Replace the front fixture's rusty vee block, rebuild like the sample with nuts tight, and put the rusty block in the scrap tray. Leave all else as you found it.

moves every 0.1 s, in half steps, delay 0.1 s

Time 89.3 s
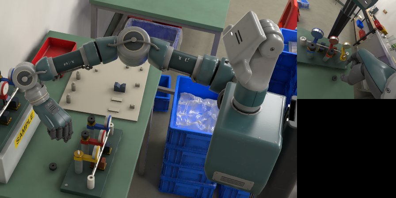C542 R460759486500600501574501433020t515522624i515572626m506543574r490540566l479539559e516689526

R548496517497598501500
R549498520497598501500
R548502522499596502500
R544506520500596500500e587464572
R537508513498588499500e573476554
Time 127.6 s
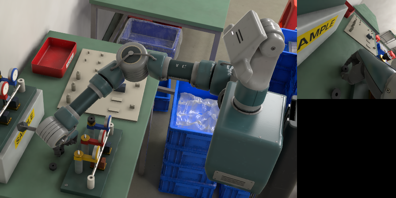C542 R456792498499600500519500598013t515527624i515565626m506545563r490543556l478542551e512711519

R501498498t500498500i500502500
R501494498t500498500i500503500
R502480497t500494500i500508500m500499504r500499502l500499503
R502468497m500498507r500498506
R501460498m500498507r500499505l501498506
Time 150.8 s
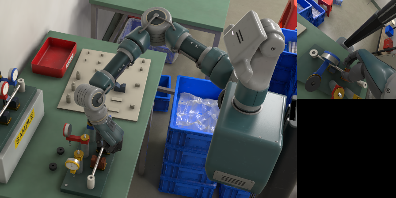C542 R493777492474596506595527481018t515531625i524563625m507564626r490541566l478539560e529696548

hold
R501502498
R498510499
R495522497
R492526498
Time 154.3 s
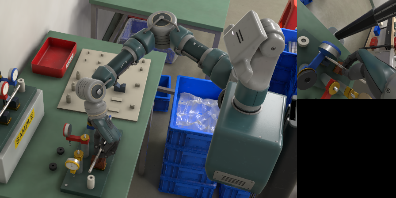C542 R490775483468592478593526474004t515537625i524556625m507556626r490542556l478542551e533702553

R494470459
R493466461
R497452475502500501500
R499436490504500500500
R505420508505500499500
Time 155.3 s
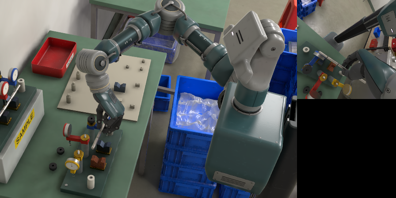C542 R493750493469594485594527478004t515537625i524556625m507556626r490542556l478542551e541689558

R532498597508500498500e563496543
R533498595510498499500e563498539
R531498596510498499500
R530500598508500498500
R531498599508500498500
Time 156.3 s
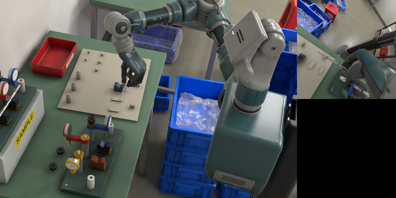C542 R510749548472596497595527484004t515537625i524556625m507556626r490542556l478542551e575692574

R530498598510500499500e546508509
R531502596508498498500
R530524586507498500500
R525550571507500500500
R514576542
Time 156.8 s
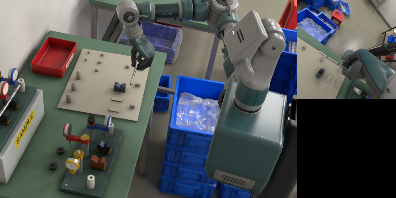C542 R518755573473596503595527486004t515537625i524556625m507556626r490542556l478542551e586696576

R503594514
R500602500
R502600497e484522500
R504582498e482516499
R504560498
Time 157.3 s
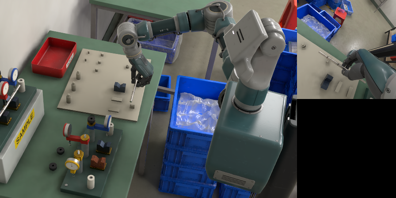C542 R518781576473596504595527486004t515537625i524556625m507556626r490542556l478542551e582701576

R502532497
hold
hold
hold
hold
hold
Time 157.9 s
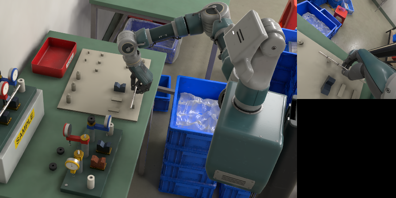C542 R518785575473596504595527486004t515537625i524556625m507556626r490542556l478542551e581703576

R499496497
hold
R502496497
hold
hold
R501506498497498501500t500512496
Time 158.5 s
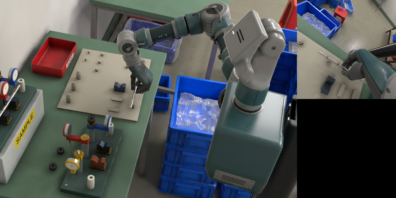C542 R518785575473596504595527486004t515537625i524556625m507556626r490542556l478542551e581703576

R503516499493496500500
R503518499
R502512497497500501500
R502504497
R502500497
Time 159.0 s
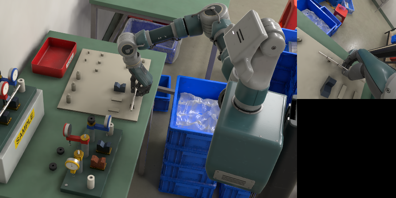C542 R518789575473596500595527487004t515537625i524556625m507556626r490542556l478542551e581704576

hold
hold
Rt501509497i499496499m499494498
Rt500503499i500498499m500498499
Rt500499500i500501500m500501500
Rt500499500
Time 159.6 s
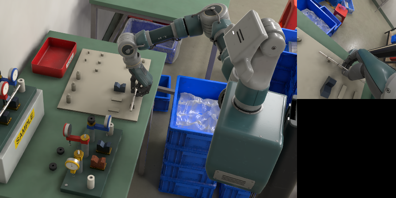C542 R518789575473596500595527487006t515536625i524557625m507557626r490542556l478542551e581704576

R501496498t500499500i500502500m500502500
R504492498t500498500i500503500m500502500
R505482499t500495500i500506500m500506500r500499501l500499501
R508470498500498500500t500490499i500510500m500510499r500497503l500500503
R509446496502494501500t500486499i500514500m500514499r500498506l500499504
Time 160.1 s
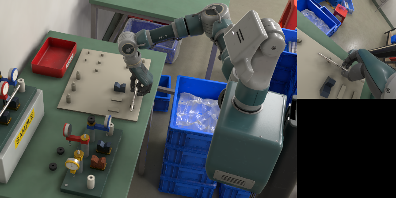C542 R519786576473596500595527487015t515532625i524562626m507562626r490542557l478541552e583703576

R512424496504488500500t500489500
R508402495507478497500m499506500r500500503l501497504
R499392490509470496500r500500502l501498503
R487400464512464496500r500500502l501499503e492468498
R477416437512460496500r500500502e473464495
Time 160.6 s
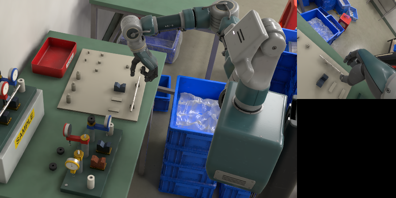C542 R520763574474596500596526507041t515519625i524575626m506575625r490540563l479539558e587697577

R470442411512460496500r500500502
R465468397511462497500r500500502l500500501
R464488389509466496500e421468480
R465498388509468496500e412462472
R464500387508468498500e408460463
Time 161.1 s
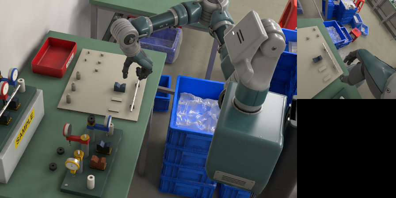C542 R511752549477597502588520542041t515519625i524575626m506575625r490540566l479539560e567688572

R465500388507468497500e407458453
R464498389507468497500e404462442
R464498389507468497500e406474436
R464500389507468497500e409468423
R464502389507468497500e413464412
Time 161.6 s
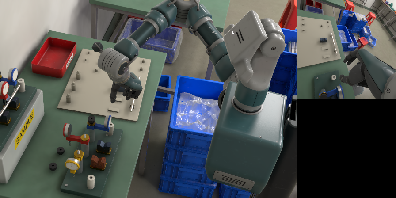C542 R501752519479598502572513568041t515519625i524575626m506575625r490540566l479539560e541678554

R464502389508468498500
R466510390508466498500
R468532399508462495500
R471554410508458495500
R480578434507458497500
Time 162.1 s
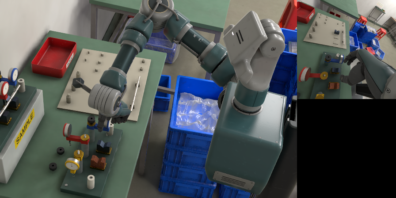C542 R492757491482598504546505589041t515519625i524575626m506575625r490540566l479539560e520679529

R488590458507460497500
R495582481507470497500e474556473
R500560493504482500500
R504532498502490501500
hold
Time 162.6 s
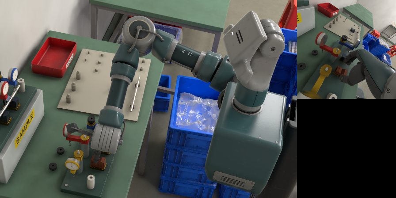C542 R489777483483599504520499598041t515519625i524575626m506575625r490540566l479539560e514690521

hold
hold
R499514497500502500500t500504500i499496500m500497500
R499530497499504502500t500506500i499494500m500495500
R498534499t500506500i500494500m500495500
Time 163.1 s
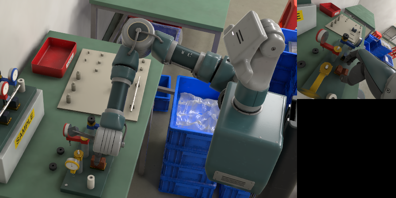C542 R489780483483599504520499598037t515521625i524573626m506573625r490540566l479539560e513692521

R497530501t500505500i500494500m500495500
R498518499t500505500i500494500m500495500
Rt500505500i500494500m500495500
Rt500505500i500494500m500495500
Rt500505500i500499500m500495500
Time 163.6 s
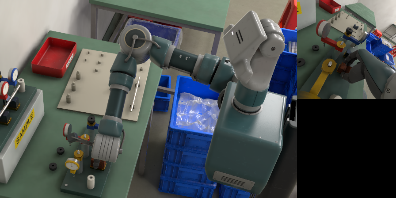C542 R489785483483598504520500598020t515529625i524564626m506565625r490540566l479539560e513695520

Rt500502499i500497499m500499499
Rt501509497i499494498m500497498r500501499l500500499
Rt501517495i498490497m500493497r500500497l501500497
R502496497t502521493i498488496m500491496
R502486497r500500497l501501497
R501470498m499491496r500500497l501500497
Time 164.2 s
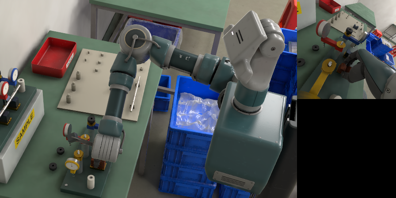C542 R489785483483598504520500598017t515531624i524562626m506563625r490540563l479539557e513695521

R501448498r500500497l500500498
R501428498r500500497l500500498
R502404501500498500500
R501392510r500501497l500501498
R497404543e542426539
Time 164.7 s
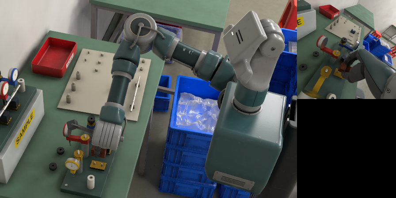C542 R488766483482598503519500598017t515531624i524562626m506563625r491540559l479539554e517681525

R492428579501498498500e555426552
R488456605r499501499l500501499e562450568
R487478614e559482576
R488492617500498500500
R488498617i498488496r500501499l500501499e562516580
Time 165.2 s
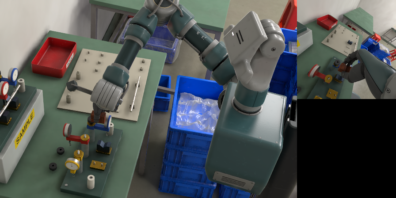C542 R486752508484599503518500598017t515531624i524562626m506563625r490541557l478541552e533671544

R488498617
R488498617
R488498617502498501500
R488502617
R488516612502498501500e547540545
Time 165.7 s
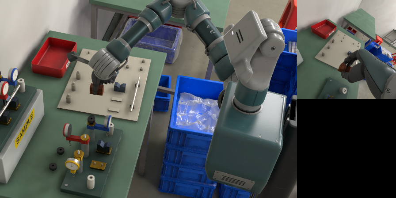C542 R482753541484599502517501599017t515531624i524562626m506563625r490542556l478542551e550675560

R489536606e538558542
R491566584e520560529
R492592559502498501500e503570518
R497608528e488574509
R499610509e479562499
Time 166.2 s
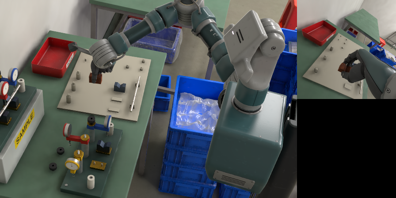C542 R479770565484599502515500599017t515531624i524562626m506563625r490542556l478542551e554692567

R501592498
R501566494
R501532494
R502510497
R502498497
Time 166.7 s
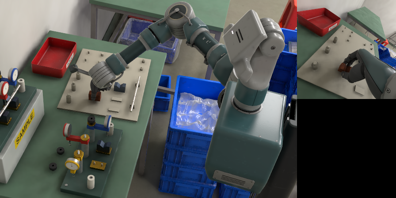C542 R479788565483599503515500599017t515531624i524562626m506563625r490542556l478542551e550700566

hold
R502498497
R502506497502498501500
R502514497
R502510497
hold
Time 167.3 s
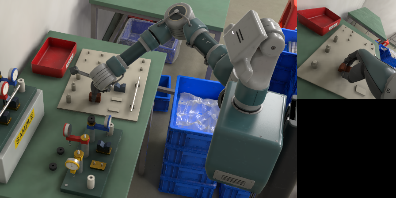C542 R479790565483598503514500599017t515531624i524562626m506563625r490542556l478542551e550701566

hold
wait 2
R501500498499500502500t501510497i499494498m500496498
Rt501500500i500499500m500499500
Rt500499500i500501500m500501500
Rt500499500i500502500m500502500
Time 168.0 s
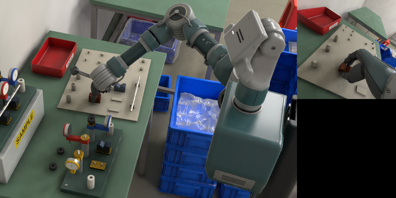C542 R479790565482598502514500599020t515529625i524564626m506564625r490542556l478542551e550701566

R501498498t500499500i500502500m500503500
R501490498t500498500i500503500m500503500
R501470498t500492500i500509500m500508500r500500503l500499503
R508456502t500491500i500510500m500508500r500499503
R538460523r500498507l501498506
R566474545501500498500r500499505l500499503e579502536
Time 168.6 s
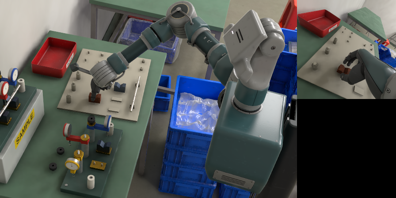C542 R480784566482598502514500599038t515521625i524574626m506573625r490541559l478541554e556697568

R586488562r500500504l500500503e598512539
R588498563r500500502l500500502
R570502550r500500502
R550502533r500500502
R526500516l501500501
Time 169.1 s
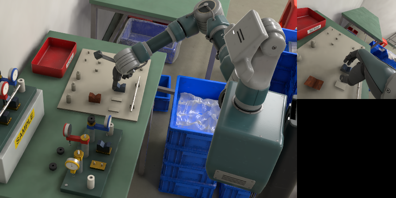C542 R501782581483598503514500599041t515519625i524575626m506575625r490540565l478540558e579700576

hold
R501498498l500499501
Rl500499501
hold
hold
R502514497t500506500i500493500m501496501
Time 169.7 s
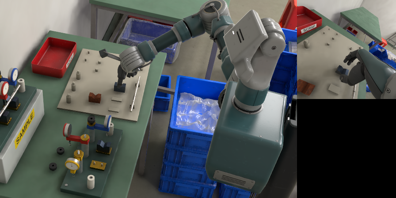C542 R503782583483598503514500599041t515519625i524575626m506575625r490541566l479539560e580700576

R505530496501500498500
R504536498t500505500i500493500m500495500
R498530499t500505500i500493500m500494500
R498518499t500505500i500493500m500494500
Rt500505500i500493500m500494500
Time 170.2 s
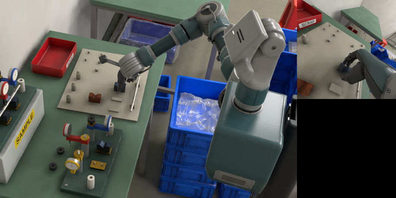C542 R503790583484599503514499599025t515526625i524565626m506567626r490541566l479539560e577702576

Rt500505500i500497500m500494500
Rt500500499m500494499
Rt501505499i499495499m500497499
Rt501513496i498491497m499495497r500500498l500501498
Rt502521493i498489496m499493496r500500497l501500497
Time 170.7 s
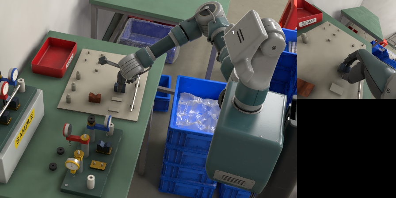C542 R503790583484599503514499599019t515528625i524561626m507562626r490541566l479539560e577702576

Rt502523493i498489496m499492496r500500497l501501497
Rr500500497l501501497
R499494497t503521493r500500497
R499470497i498488496m500491496r500500497l500500498
R500442496
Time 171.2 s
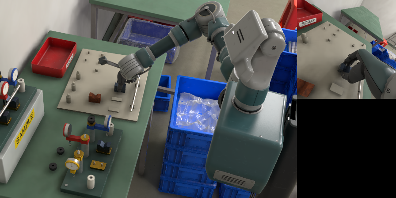C542 R502790583484599503514499599017t514529624i524560626m506562625r490541561l479540555e578702576

R502410497r500501497l500500498
R503390495
R498380487r500501498l500501498
R495386474500502500500
R492406444r499501498
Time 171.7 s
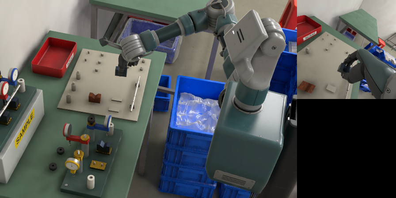C542 R502763581483599503515499599017t514530624i524561626m506562625r490541557l479541552e585695576

R488430413
R486458393e445472487
R485480383500502500500e430474483
R485494378e420478477
R485500378e414484471
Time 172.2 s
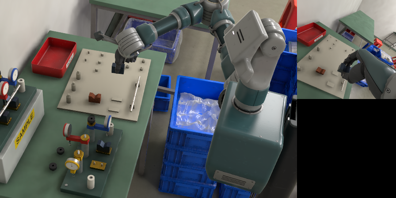C542 R499750556483599504516499599016t514530624i524561626m506562625r490542556l478541552e569688572

R485502378e408468458
R485500378e406448443
R485498378499502502500e408448432
R487498380e411448420
R486498381498502499500e414460415
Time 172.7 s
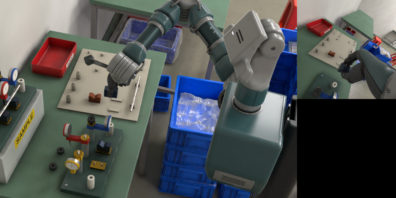C542 R494750524483598504517499599016t514530624i524561626m506562625r490542556l478541552e543676555

R486500381e420464404
R486508381e426478403
R488520385e431500406
R489546399500502500500e433532417
R492572418e440554429
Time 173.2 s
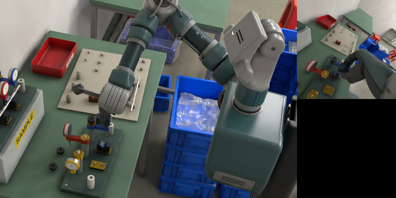C542 R490754493483598504518499598016t514530624i524561626m506562625r490542556l478541552e522674530

R496594446e453568450
R498602473e466580475
R501588491
R504564498
R504532498
